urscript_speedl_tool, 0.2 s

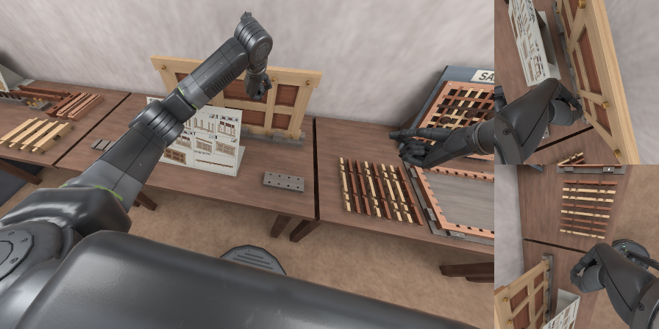R 389 314 308, -56 40 73, 48 87 -11, 0, tips 14 39 123, 18 50 125, 6 44 68, -10 41 61, -21 40 55. L 73 327 571, 69 57 44, 69 -70 -18, 0, tips 15 -40 124, 17 -52 126, 6 -44 73, -10 -40 65, -21 -39 59. Base. Head 13 55. Camera 673, 0 82 57, 100 0 0

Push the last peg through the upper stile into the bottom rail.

speedl(in_tool([0.001, 0.001, -0.001, 0.00, 0.00, 0.00]), a=5) # right
rq_move(255) # right
set_thumb([0.000, 0.000, 0.000]) # right
set_index([0.000, 0.000, 0.000]) # right
set_middle([0.000, 0.000, 0.000]) # right
set_ring([0.000, 0.000, 0.000]) # right
set_little([0.000, 0.000, 0.000]) # right
speedl(in_tool([0.103, 0.018, 0.113, 0.02, 0.01, -0.06]), a=5) # left
rq_move(255) # left
set_thumb([0.000, 0.000, 0.000]) # left
set_index([0.000, 0.000, 0.000]) # left
set_middle([0.000, 0.000, -0.006]) # left
set_ring([0.000, 0.000, -0.005]) # left
set_little([0.000, 0.005, -0.005]) # left
set_base([0.000, 0.000, 0.00])
set_head([0.00, 0.00])
